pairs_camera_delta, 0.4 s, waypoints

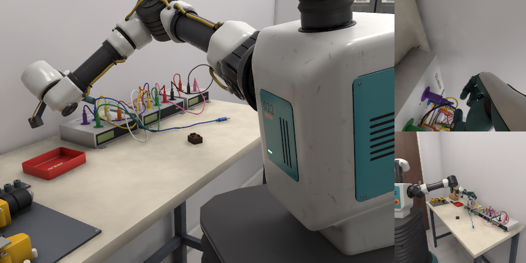R -304 -91 1113, 66 21 72, -67 -26 69, 10, tips 18 29 106, 18 65 108, 6 44 75, -10 40 66, -22 39 60. Base. Camera 390, -1 -94 -33

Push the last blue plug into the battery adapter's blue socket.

position x=+0 y=-99 z=-33 rotation rx=-0.2 ry=-0.1 rz=+0.3 grip=+1 thumb thumb_x=+0 thumb_y=-1 thumb_z=+0 index index_x=+0 index_y=+0 index_z=+0 middle middle_x=+0 middle_y=+0 middle_z=+0 ring ring_x=+0 ring_y=+0 ring_z=+0 little little_x=+0 little_y=+0 little_z=+0 | base forward=+0 left=+0 turn_left=+0.0
